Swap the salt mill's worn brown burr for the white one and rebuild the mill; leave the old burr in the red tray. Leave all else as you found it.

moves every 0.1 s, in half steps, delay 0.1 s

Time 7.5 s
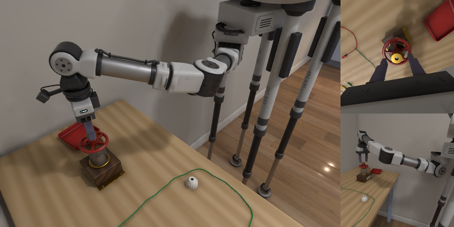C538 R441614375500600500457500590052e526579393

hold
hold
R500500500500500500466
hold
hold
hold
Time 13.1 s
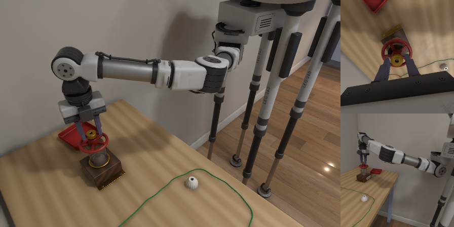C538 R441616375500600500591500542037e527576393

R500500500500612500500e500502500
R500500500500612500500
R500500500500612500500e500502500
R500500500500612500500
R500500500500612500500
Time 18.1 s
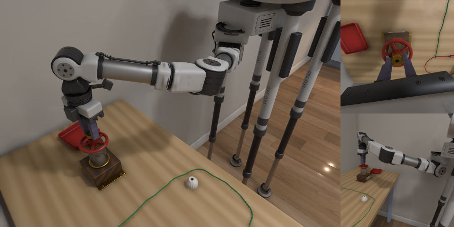C538 R441616374500600500587500451029e527577393

R503500500500384500500
R503502500500384500500e500494500
R503502500500388500500
R503502500500422500500
R503502500500466500500e503494500
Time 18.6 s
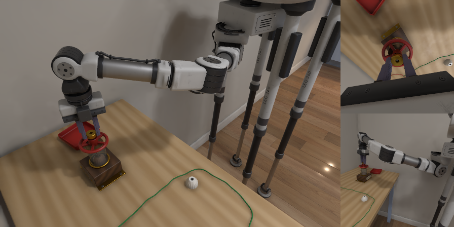C538 R441616374500600500587500549028e527576393

hold
hold
R500500500500500500500
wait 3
R500500500500500500510
R500500500500500500509
hold
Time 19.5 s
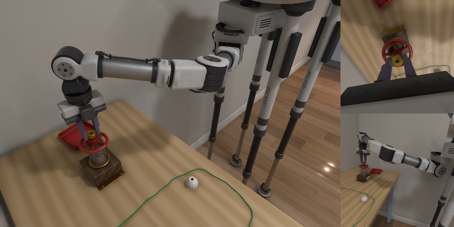C538 R441615374500600500579500562028e527575393

hold
hold
R500500500500512500500
R500500500501528499500
R499502501501554499500
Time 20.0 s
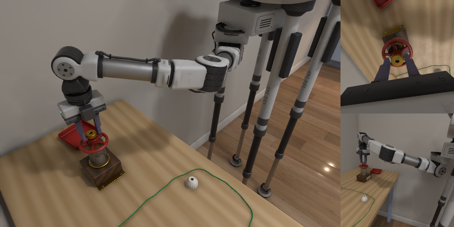C538 R441615374500600500580500559037e527575393

R499502501500584500500e499506499
R500500500500604500500
R501500499500612500500e501502499
R500500500500612500500
R500500500500612500500
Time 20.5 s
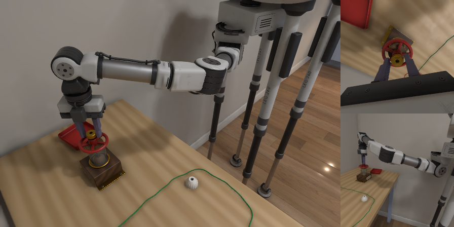C538 R441616375500600500599500490037e527577393

R501500501500612500500e499502499
R500500500500612500500
R500500500500612500500
R500500500500612500500e497502500
R500500500499612499500
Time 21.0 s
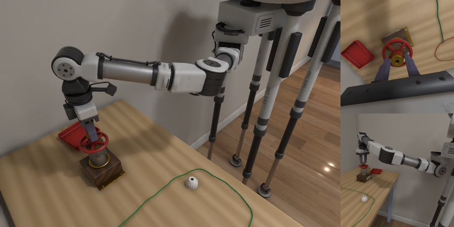C538 R441616375499600500546501411037e527578393

R500498500499612499500
R499500501500612500500e500502500
R500502500500612500500
R501500499500612500500
R500500500500612500500e500500500
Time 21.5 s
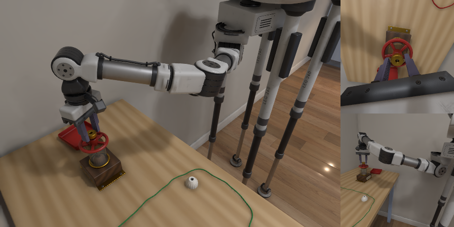C538 R441616375500600500450500413037e527579393

R499500501500612500500
R500500500499612499500
R500500500500612500500e500502500
R500500500500612500500
R500500500500612500500
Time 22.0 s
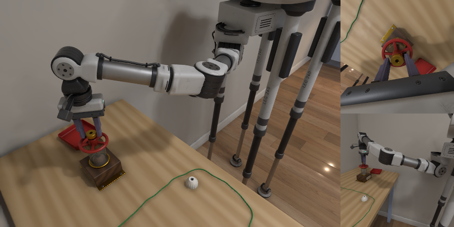C538 R441616375500600500400500495037e526580393

R500500500500612500500e500500500
R500500500500610500500
R500498500500610500500
R500502500500584500500e500498500
R499500499500542500500
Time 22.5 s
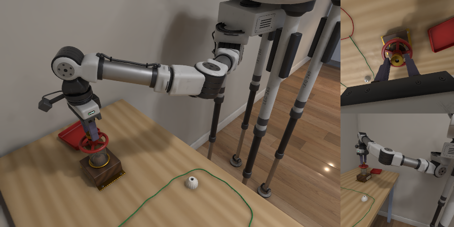C538 R441616375500600500441500581037e526580393

hold
R500500500500500500481
hold
R500502500500500500500
hold
hold
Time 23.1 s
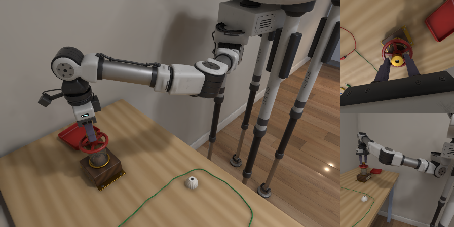C538 R441616374500600500457500590032e526579393

hold
hold
R500500500500472500500
R500500500500428500500
R500500500500396500500
R500500500500386500500e500496500
